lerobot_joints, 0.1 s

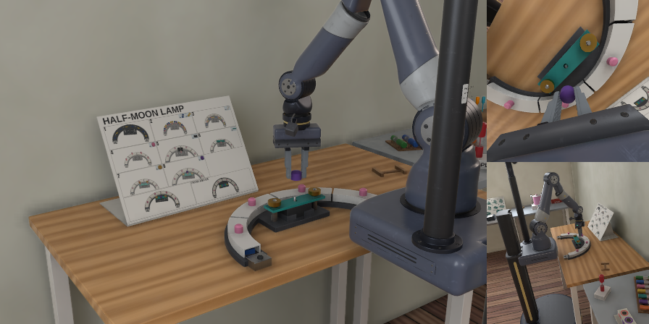R joints -19 33 108 -1 39 -131, 402 119 106, 0 -1 -100, 49 87 0, 26. Torso joints 581. Base. Camera -697 984 612, 80 -51 -32, -55 -84 -1
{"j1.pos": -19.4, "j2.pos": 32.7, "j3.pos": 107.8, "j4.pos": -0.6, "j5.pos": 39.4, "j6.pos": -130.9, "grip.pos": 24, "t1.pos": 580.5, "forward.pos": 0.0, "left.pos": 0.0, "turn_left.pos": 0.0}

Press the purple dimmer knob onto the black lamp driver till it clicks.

{"j1.pos": -24.5, "j2.pos": 33.1, "j3.pos": 110.6, "j4.pos": -0.1, "j5.pos": 36.3, "j6.pos": -126.2, "grip.pos": 15, "t1.pos": 580.5, "forward.pos": 0.2, "left.pos": -0.2, "turn_left.pos": 0.0}
